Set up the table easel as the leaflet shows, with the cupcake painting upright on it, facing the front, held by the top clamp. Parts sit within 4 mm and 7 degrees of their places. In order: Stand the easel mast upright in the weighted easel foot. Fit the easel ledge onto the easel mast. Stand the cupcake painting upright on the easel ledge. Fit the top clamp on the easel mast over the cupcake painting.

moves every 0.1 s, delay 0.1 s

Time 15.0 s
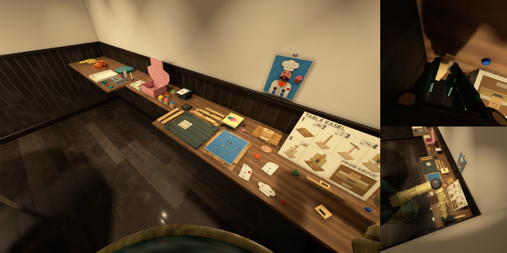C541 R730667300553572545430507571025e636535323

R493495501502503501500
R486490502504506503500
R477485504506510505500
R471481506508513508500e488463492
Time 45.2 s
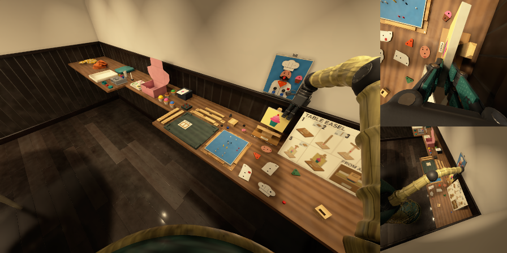C541 R653631432480598494567518572015e617531334

hold
R499499500500500500500
hold
hold
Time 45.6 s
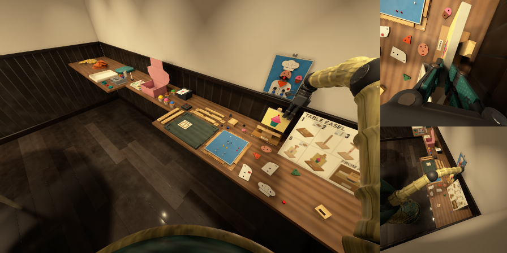C541 R654631433482598494565517574015e617532334

R499501501
R498503503499500500500
R497507505499500499500
R497510506499500499500
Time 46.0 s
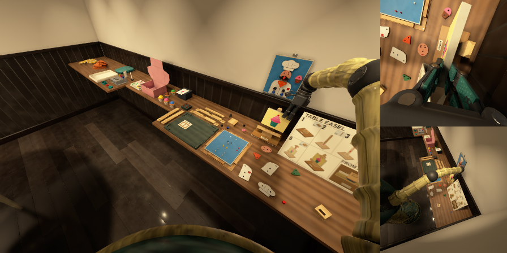C541 R654632434481598493565517574015e617533335

R497511505499500499500
R498510504
R498510502500499499500
R498508500
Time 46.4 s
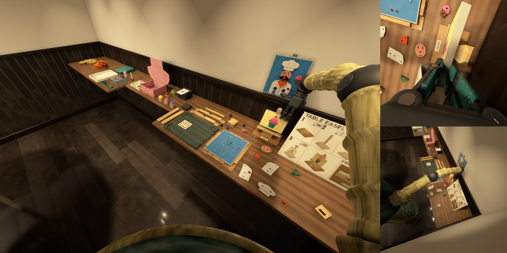C541 R653637436483598492565517574015e615539337

R498505499500500500500
R499503499
hold
hold
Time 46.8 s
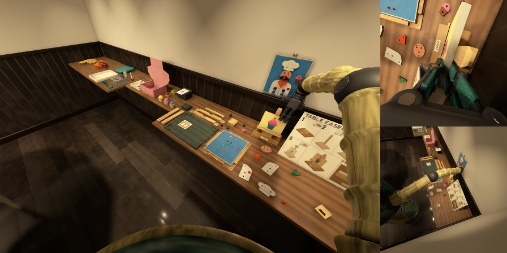C541 R653640436483598492565517574015e615540338

hold
R499502500500500500518
hold
hold
hold
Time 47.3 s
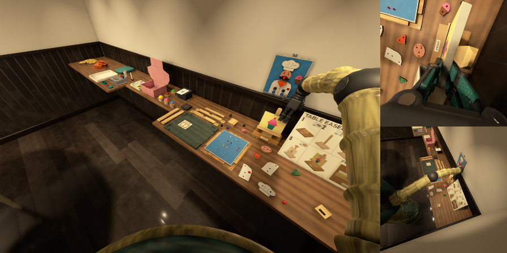C541 R653640436483598492565517574027e615541338

hold
R499498499
R500495500
R501490501
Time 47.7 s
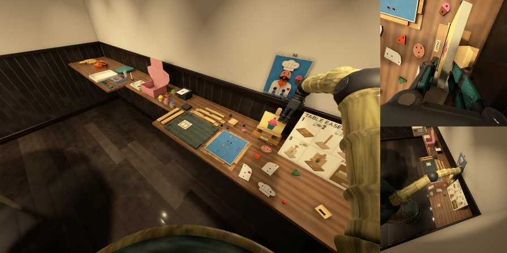C541 R653640436483598492565517574034e615541338

R503481500
R505470499
R507460495
R508454490500499500500
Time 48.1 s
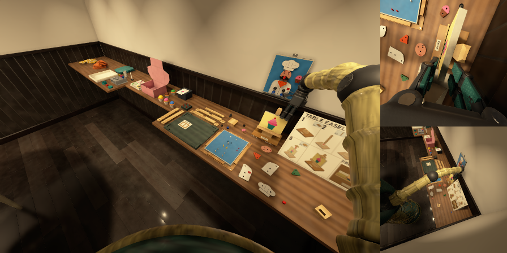C541 R654633436483598492565517574034e615537337

R509451483500498500500
R510450478500497500500
R509454472501496501505
R507460466501494502500e506456470
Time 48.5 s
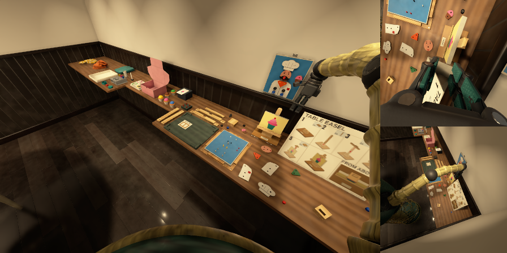C541 R659613430483598492563517576034e617523330

R505473459501491502508
R502488454502489503500
R499504451502487503506
R497517452502486503500
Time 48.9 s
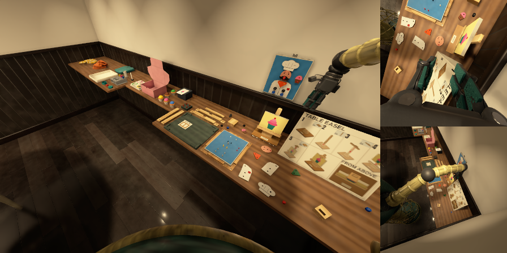C541 R661601413481598493553516583044e622504315

R494527454502486503506
R493531456502487504500
R493531456503487503506
R494530455503488503500
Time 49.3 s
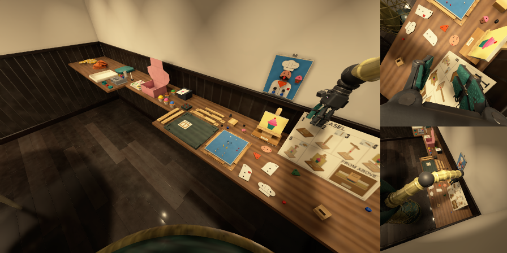C541 R660611393478597492534515593056e630496300

R494530454502488503506e518497474
R495530455502489503500
R496530456502490502506
R496529454502490502500
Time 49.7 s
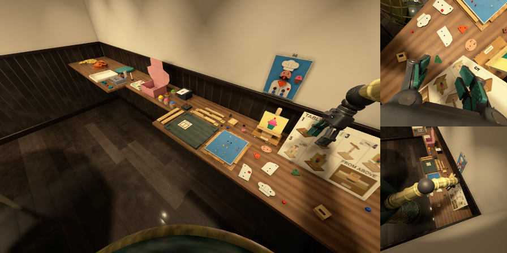C541 R658624373475597492516512598068e639495288

R497528454501490503504
R497528454501490503500
R498528454502490502500
R498528453502490502500
